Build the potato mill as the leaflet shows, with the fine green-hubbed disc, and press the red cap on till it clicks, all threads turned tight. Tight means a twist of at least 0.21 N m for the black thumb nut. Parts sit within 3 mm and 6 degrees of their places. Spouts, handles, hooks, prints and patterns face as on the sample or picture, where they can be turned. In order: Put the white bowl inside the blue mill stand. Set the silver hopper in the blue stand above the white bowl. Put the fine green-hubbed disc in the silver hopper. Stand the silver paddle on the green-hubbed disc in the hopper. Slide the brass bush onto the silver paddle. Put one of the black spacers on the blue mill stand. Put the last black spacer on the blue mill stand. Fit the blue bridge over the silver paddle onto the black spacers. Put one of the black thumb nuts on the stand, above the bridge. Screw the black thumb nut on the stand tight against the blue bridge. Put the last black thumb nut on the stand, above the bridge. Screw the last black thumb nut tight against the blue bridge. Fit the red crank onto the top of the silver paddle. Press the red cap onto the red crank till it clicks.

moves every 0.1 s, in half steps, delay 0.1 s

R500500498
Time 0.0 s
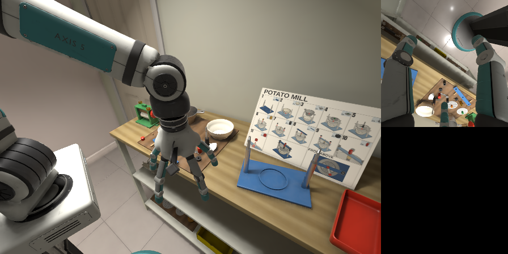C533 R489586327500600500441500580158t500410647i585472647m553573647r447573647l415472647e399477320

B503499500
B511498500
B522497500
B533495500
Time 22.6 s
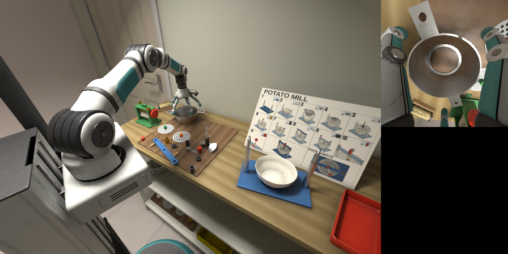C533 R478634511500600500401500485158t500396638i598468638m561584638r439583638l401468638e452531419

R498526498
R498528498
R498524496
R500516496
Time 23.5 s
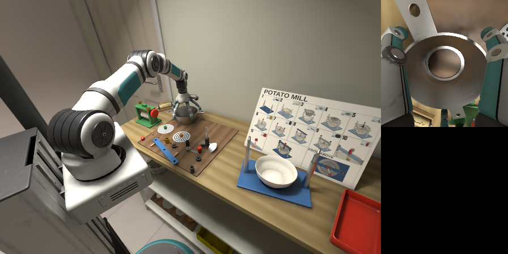C533 R478642511500600500401500485158t500396638i599468638m561584638r439583639l402468638e452536421

Rt500510507i490503507m494491507r507491507l511504507
Rt500511505i489503506m493490505r507490505l511504505
Rt500511503i492502504m496495503r504494503l501500500
Rt500500499i493502503m497496502l505501502
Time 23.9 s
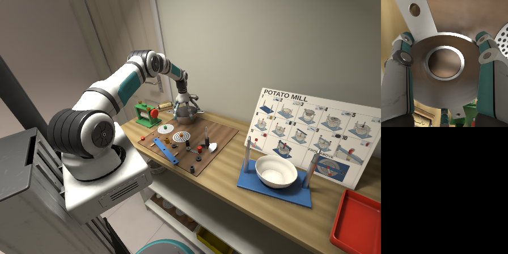C533 R478642511500600500401500485158t500405645i591471644m556577644r445576645l410471644e452536421

Rt500505501i486505505m492489505r508489505l513504505
Rt500510504i478507507m487482507r514481507l522507508
Rt500513504i477508507m487481507r515480507l523508507
Rm487483506r514481507
Rt500512504m488483506
Ri478507507
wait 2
R498492496t500516505i474509507m485480507r516478507l526509507
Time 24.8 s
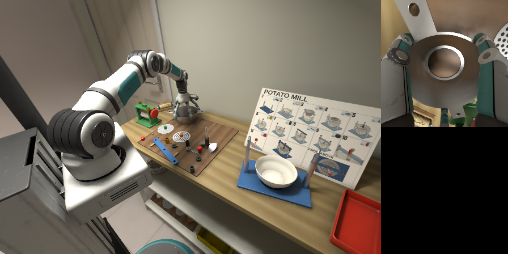C533 R478642511500600500401500485158t500407644i589471645m554574645r446574645l412471645e452536421

R498484496t500517505i473509507m484479507l527509507
R500470498r516477507l528509507
R500458498
R500460496
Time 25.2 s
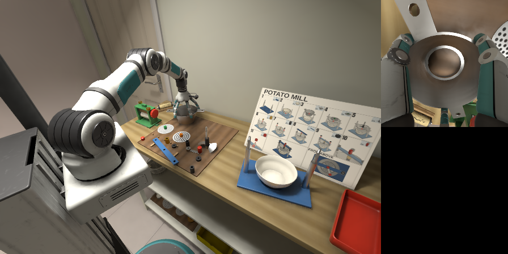C533 R478639511500600500401500485158t500407644i588471645m554574645r446574645l412471645e452535420

R498474496
R498486498
hold
R500494496
